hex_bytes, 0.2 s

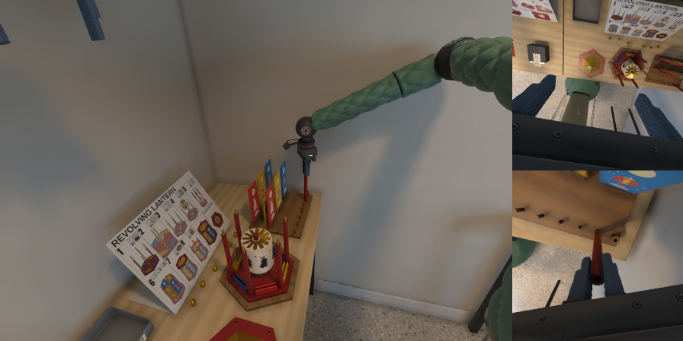R 175 534 924, 0 100 0, -16 0 99, 15. L -267 -36 361, 0 100 0, 39 0 92, 110. Base. Camera 710, -5 48 88, 100 9 0

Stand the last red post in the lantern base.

806800729800800800FF4805803803800800800000800800800
